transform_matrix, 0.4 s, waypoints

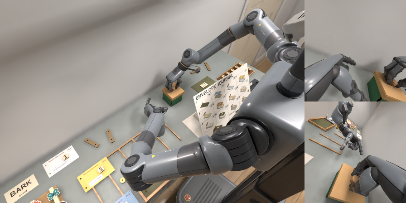R 547 -147 106, -1 2 -100, 38 93 2, 19, tips 16 27 124, 25 63 125, 6 62 125, -14 43 56. L 545 8 88, 18 -86 -48, -98 -20 0, 71, tips 17 13 122, 29 -105 124, 6 -44 75, -13 -40 67. Base. Camera 81 535 964, 44 -46 -77, -74 -67 -2
right matrix: -0.926 0.376 -0.013 0.547 0.376 0.926 0.024 -0.147 0.021 0.017 -1.000 0.106; gripper: 0.019; thumb: 0.016 0.027 0.124; index: 0.025 0.063 0.125; middle: 0.006 0.062 0.125; ring: -0.014 0.043 0.056
left matrix: 0.098 -0.979 0.177 0.545 -0.469 -0.202 -0.860 0.008 0.878 0.001 -0.479 0.088; gripper: 0.071; thumb: 0.017 0.013 0.122; index: 0.029 -0.105 0.124; middle: 0.006 -0.044 0.075; ring: -0.013 -0.040 0.067
base: 0.000 0.000 0.000

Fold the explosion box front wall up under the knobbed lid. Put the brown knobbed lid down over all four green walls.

right matrix: -0.926 0.376 -0.013 0.547 0.376 0.926 0.025 -0.147 0.021 0.018 -1.000 0.106; gripper: 0.025; thumb: 0.016 0.025 0.124; index: 0.025 0.067 0.125; middle: 0.006 0.066 0.125; ring: -0.014 0.043 0.057
left matrix: 0.098 -0.979 0.177 0.545 -0.469 -0.202 -0.860 0.008 0.878 0.001 -0.479 0.087; ring: -0.013 -0.041 0.067
